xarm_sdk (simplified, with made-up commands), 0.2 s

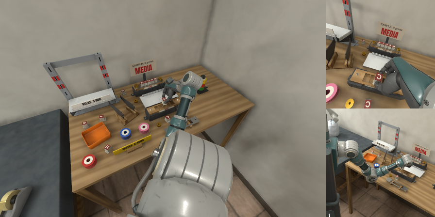R 247 -624 915, 30 25 -92, 63 -78 0, 10, tips 16 29 124, 16 62 125, 7 45 63, -11 43 56, -22 42 51. Base. Head -72 47. Camera 76 -82 1446, 22 -65 -73, -95 -32 0
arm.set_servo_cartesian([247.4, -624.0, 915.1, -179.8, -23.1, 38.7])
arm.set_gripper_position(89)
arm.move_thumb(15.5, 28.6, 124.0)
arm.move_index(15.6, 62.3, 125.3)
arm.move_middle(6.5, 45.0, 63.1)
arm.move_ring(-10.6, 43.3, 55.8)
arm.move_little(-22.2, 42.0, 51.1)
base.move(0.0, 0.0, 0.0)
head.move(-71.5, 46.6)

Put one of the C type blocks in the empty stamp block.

arm.set_servo_cartesian([263.5, -619.3, 907.8, -180.3, -22.9, 44.8])
arm.set_gripper_position(0)
arm.move_thumb(16.2, 43.3, 119.5)
arm.move_index(17.6, 49.5, 121.1)
arm.move_middle(6.5, 44.8, 63.3)
arm.move_ring(-10.2, 42.7, 55.9)
arm.move_little(-21.4, 41.2, 50.9)
